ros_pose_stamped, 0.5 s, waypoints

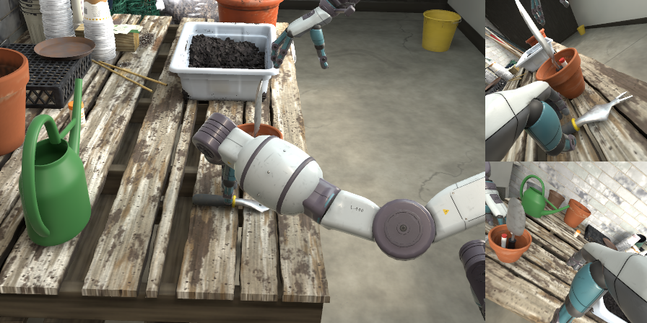R 676 -457 258, 0 0 -100, 100 0 0, 119, tips 21 -14 152, 30 130 154, 6 130 155. L 872 -64 58, 0 0 -100, 5 100 0, 46, tips 22 -25 153, 30 -91 154, 6 -91 154. Camera 830 1143 888, 1 -85 -52, -100 -2 2
right_pose: {position: {x: 0.6764, y: -0.4575, z: 0.2578}, orientation: {x: 0.707, y: 0.707, z: 0.000, w: 0.000}}
right_gripper: {position: 0.1190}
right_thumb: {thumb_x: 0.0213, thumb_y: -0.0135, thumb_z: 0.1519}
right_index: {index_x: 0.0300, index_y: 0.1295, index_z: 0.1536}
right_middle: {middle_x: 0.0057, middle_y: 0.1302, middle_z: 0.1545}
left_pose: {position: {x: 0.8720, y: -0.0636, z: 0.0581}, orientation: {x: 0.024, y: 1.000, z: -0.001, w: 0.001}}
left_gripper: {position: 0.0460}
left_thumb: {thumb_x: 0.0215, thumb_y: -0.0248, thumb_z: 0.1530}
left_index: {index_x: 0.0298, index_y: -0.0913, index_z: 0.1545}
left_middle: {middle_x: 0.0060, middle_y: -0.0910, middle_z: 0.1542}

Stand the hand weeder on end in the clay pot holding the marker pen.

right_pose: {position: {x: 0.6769, y: -0.4576, z: 0.2572}, orientation: {x: 0.707, y: 0.707, z: 0.000, w: 0.000}}
left_pose: {position: {x: 0.8953, y: -0.0718, z: 0.0301}, orientation: {x: 0.028, y: 1.000, z: 0.000, w: 0.000}}
left_gripper: {position: 0.0457}
left_thumb: {thumb_x: 0.0216, thumb_y: -0.0247, thumb_z: 0.1531}
left_index: {index_x: 0.0296, index_y: -0.0908, index_z: 0.1545}
left_middle: {middle_x: 0.0060, middle_y: -0.0914, middle_z: 0.1542}
